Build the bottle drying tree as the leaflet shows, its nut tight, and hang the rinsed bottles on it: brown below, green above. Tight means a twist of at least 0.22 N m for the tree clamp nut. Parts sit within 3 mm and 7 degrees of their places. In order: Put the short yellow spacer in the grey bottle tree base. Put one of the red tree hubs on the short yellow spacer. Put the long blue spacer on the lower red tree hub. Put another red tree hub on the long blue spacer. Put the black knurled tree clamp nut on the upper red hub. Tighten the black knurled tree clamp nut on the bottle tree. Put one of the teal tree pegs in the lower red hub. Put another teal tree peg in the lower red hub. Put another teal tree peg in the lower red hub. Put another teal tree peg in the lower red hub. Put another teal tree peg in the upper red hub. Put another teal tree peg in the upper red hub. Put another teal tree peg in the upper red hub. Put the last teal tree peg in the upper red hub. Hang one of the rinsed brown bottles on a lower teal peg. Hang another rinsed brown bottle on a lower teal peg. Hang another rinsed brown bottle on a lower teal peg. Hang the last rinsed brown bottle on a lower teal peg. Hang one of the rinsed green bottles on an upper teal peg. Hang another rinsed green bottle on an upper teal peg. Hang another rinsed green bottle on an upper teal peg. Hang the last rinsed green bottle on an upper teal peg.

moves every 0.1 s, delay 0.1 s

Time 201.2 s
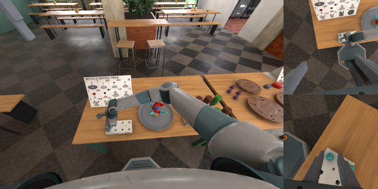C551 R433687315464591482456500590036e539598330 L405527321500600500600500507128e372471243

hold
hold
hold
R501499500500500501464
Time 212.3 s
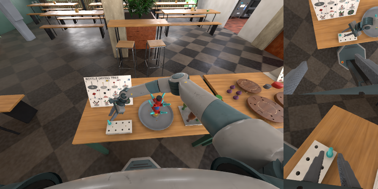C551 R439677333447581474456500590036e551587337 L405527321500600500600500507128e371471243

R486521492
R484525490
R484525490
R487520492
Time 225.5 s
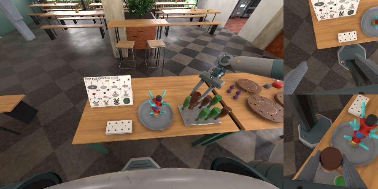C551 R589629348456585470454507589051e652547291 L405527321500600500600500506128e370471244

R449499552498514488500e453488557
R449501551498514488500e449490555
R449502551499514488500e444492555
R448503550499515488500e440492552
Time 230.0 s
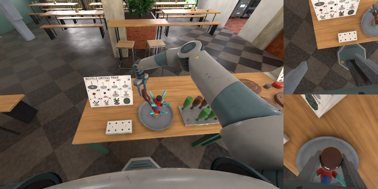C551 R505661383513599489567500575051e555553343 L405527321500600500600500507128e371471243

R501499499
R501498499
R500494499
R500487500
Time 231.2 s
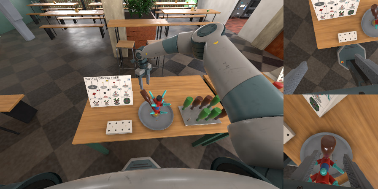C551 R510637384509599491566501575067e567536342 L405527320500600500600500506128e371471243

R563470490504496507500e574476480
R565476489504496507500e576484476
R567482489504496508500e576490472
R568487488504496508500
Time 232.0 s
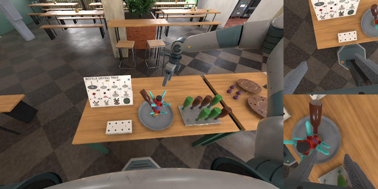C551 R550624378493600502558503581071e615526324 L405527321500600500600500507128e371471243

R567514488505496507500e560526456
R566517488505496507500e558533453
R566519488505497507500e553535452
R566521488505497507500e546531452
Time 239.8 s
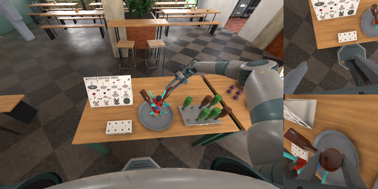C551 R559656388440579486578561512051e620563325 L405527321500600500600500506128e370471243

hold
R497504496501500500500
hold
hold
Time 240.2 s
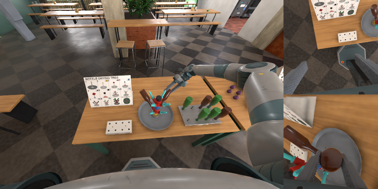C551 R557660386440579486578562511051e620564324 L405527321500600500600500507128e370471243

R499501498
hold
R499501498501500500516
hold
R500499498
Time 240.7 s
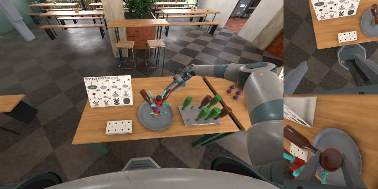C551 R557660386440579486578562512062e620565324 L405527321500600500600500506128e370471243

R501497499
R503495499
R506492500
R512484502
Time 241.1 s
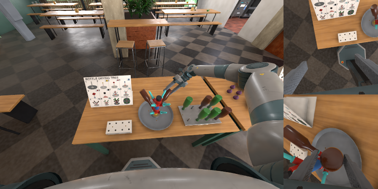C551 R557660385440579487578562512067e621564324 L405527321500600500600500506128e370471243

R520473504
R530463505
R539457504502498499500
R549458501504496498500e518477488
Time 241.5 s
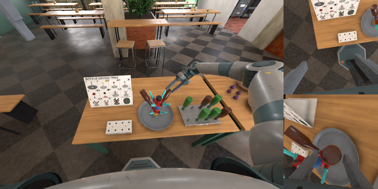C551 R562654386440579487578562512067e624561322 L405527321500600500600500506128e370471243

R558464497508492497500e521477485
R565473492511489496500e525482480
R569482488514485495500
R571491485516483494500
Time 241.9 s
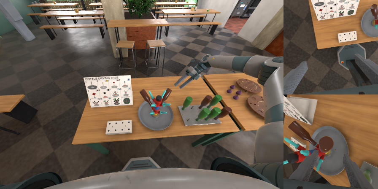C551 R579642387443581489578558522067e631553316 L405527321500600500600500507128e370471243

R571498482518482493500
R571504481519481493500
R571509479520480493500
R570512479520479493500e528503464
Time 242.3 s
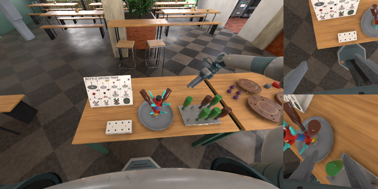C551 R602640382450587495575546547067e642551305 L405527321500600500600500507128e370471243

R568515478521479492500e526505464
R567517477521479492504e525505463
R566519477521479492500
R561519478520480492500
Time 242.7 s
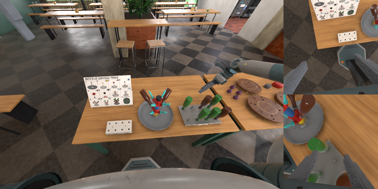C551 R624645375457590504564527572071e651552293 L405527321500600500600500506128e370471243

R554516481518482493500
R543513484514486494500
R531509488511490496500
R519505492507494497500
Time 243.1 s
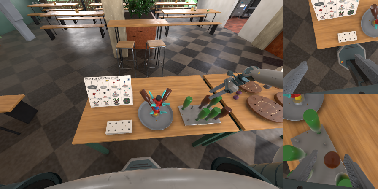C551 R642651369462591515549506587071e657555281 L405527321500600500600500507128e370471244

hold
hold
hold
R499499499500500500500
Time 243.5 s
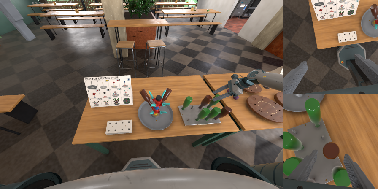C551 R647652367464591518545500590071e658556278 L405527321500600500600500507128e370471244

hold
hold
R498502500
R495508501
R492517503
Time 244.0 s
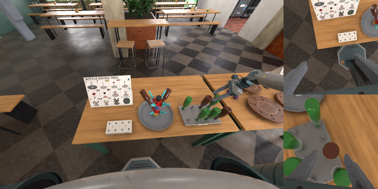C551 R647653368464591518545500590071e658556278 L405527321500600500600500506128e370471244

R488526505
R486531505
R487530505
R489524504
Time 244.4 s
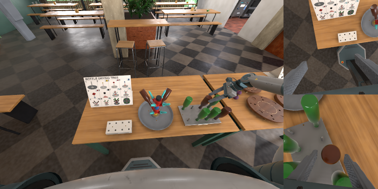C551 R644661369463591518544500590071e656559282 L405527321500600500600500506128e370471243

R492516502
R495509501
hold
hold
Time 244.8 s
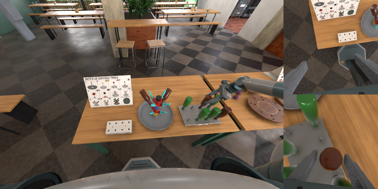C551 R642667370464591518545500590071e655562285 L405527321500600500600500506128e370471243

hold
R499498499500500500467
hold
hold
hold
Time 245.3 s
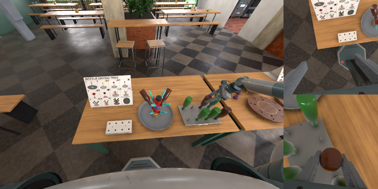C551 R642667371464591518545500590051e654563285 L405527321500600500600500507128e370471243

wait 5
R499497499
hold
hold
R499491499
R499483499
R499469499e504484495
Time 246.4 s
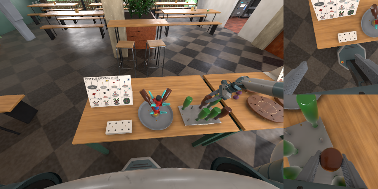C551 R642666370464591518545500590051e654562285 L405527321500600500600500506128e370471243

R498456498
R495446497500498499500
R489441494500497498500
R476441490501493496500
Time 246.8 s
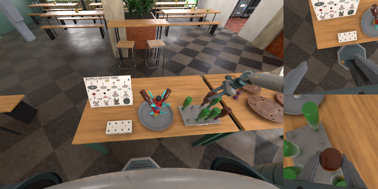C551 R641654370464592518544500590051e657557281 L405528321500600500600500506128e370472243

R464444485502489493500
R452450480503484491500
R444456477503482489500
R440462475503481488500
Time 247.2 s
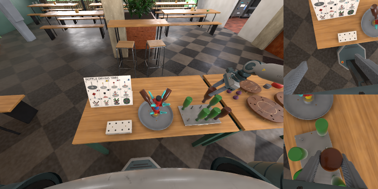C551 R630637366470594516532495594051e660551274 L405528321500600500600500507128e370472243

R437466475503480487500e498487503
R436470474503479487500e495486511
R435472474503479487500e492485518
R435473474503479487500e489482524
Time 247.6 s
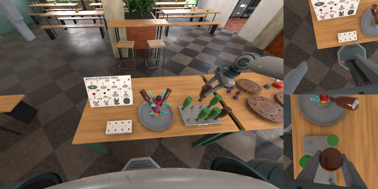C551 R610626359481597514510488599051e660547273 L405527321500600500600500507128e370471244

R435474474503479487500e484480532
R434475473502479488500e480476537
R434475473501479488500
R435475473500479488500
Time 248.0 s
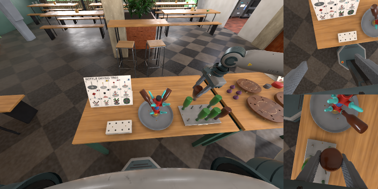C551 R589618351492599514485485598051e656541281 L405527321500600500600500507128e370471244

R435474474500478487500
R435474474500478487500e450464558
R435474474499479487500e443461559
R435475473498479487500e434459558
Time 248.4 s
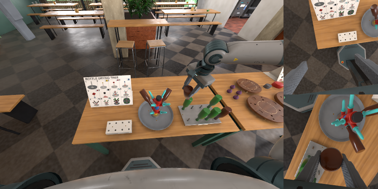C551 R569610343503599513460489591051e645531297 L405527321500600500600500507128e370471243

R435475473497479487500e428458555
R435475473497479487500
R435474473497479487500
R436474473496479487500
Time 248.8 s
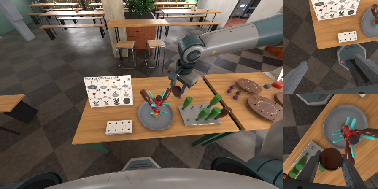C551 R548603335515598513439499580051e623517316 L405527321500600500600500506128e371471243

R435475473495479487500e406467532
R435477473495479487500e403470525
R435480473495479487500e401476519
R434486473495479487500e399483514
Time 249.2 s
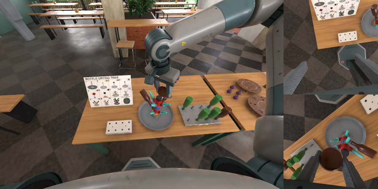C551 R527595327526596512424513563051e594506327 L405527321500600500600500507128e371471243

R434495473495479487500e398493510
R437510475495480487500e400506508
R444526477495481489500e407519506
R458544482496486491500
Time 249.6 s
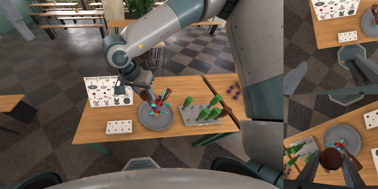C551 R506594319538592514414529543051e562502332 L405527321500600500600500507128e371471243

R472558488498490495500
R486568493
R496573497
R502574500500499500500e481551512
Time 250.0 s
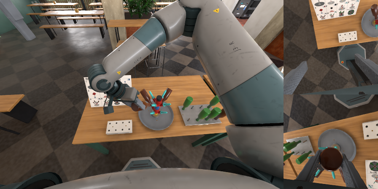C551 R497613316542589516413536533051e541514335 L405527321500600500600500507128e372471243

R505572502e485551510
R506565505e489547508
R508556506e496541507
R509541507e502530506
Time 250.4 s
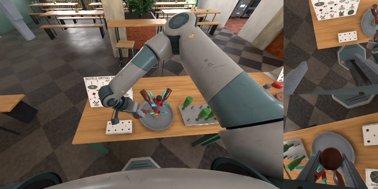C551 R498636317543589516413536532051e535530338 L405527321500600500600500507128e371471243

R509527507e504520504
R507514504e505510503
Re501505501
R502501500
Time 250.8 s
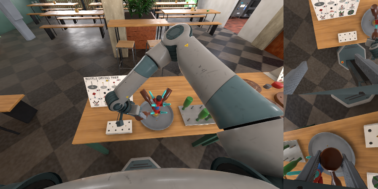C551 R500645319542589516412536532051e535538340 L405527321500600500600500507128e371471243

hold
hold
hold
hold
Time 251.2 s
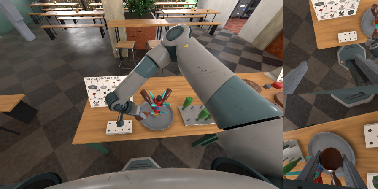C551 R500646320542589516412536532051e536538340 L405528321500600500600500506128e371471243

hold
R503499499
R503500499
hold
hold
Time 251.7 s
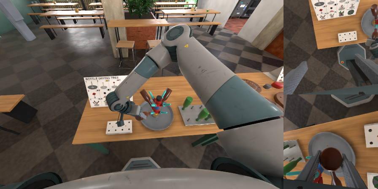C551 R501646320542589516412536532051e536538340 L405527321500600500600500506128e371471243

hold
R502499499
R505503500
R509508502
R511512505
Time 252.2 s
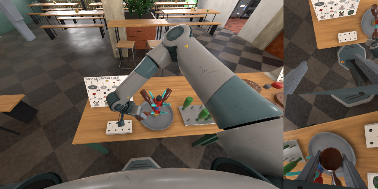C551 R501646320542589516412536532051e536539340 L405527321500600500600500507128e371471243

R512514507
R513517511
R515521515
R516524517
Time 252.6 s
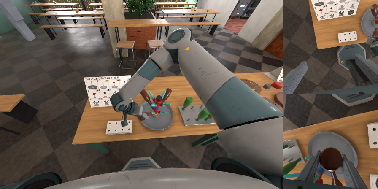C551 R504651322542589516412536532051e539542341 L405527321500600500600500506128e371471243

R517525517
R514520514
R512515510
R507508505
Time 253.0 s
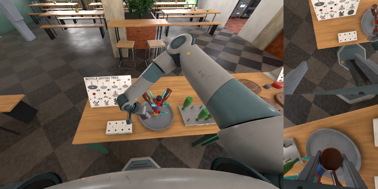C551 R509659327542589515412536532051e543547342 L405527321500600500600500506128e371471243

R504503502
hold
hold
hold
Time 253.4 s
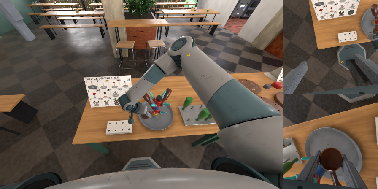C551 R511661329542589516412536532051e545548343 L405527321500600500600500506128e371471243

hold
R502501500500500501516
R502500500
R501499499
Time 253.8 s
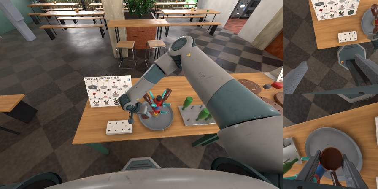C551 R511661329542589516412536532067e545548343 L405527321500600500600500506128e371471244

R500496498
R498492497
R495487496
R489474495
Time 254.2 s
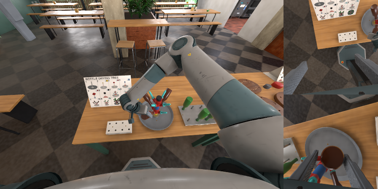C551 R510660329542590516412535532067e545548342 L405527321500600500600500506128e371471243

R485462493
R489453492500501501500e497466496
R500450492501504503500e512461497
R521452495501507506500e538460498
